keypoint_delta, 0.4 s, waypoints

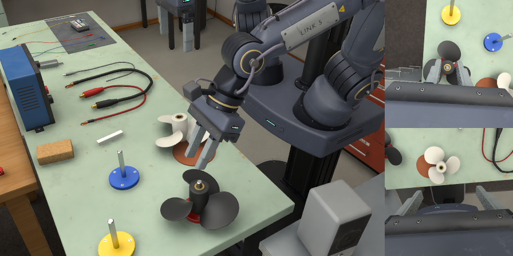R -42 367 830, 0 100 0, -51 0 86, 110. L 8 488 526, -38 90 -22, -51 0 86, 30. Camera 657, 0 62 79, 100 0 0

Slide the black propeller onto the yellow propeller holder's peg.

R500500500499500500499500500 L509571505480500532519500468
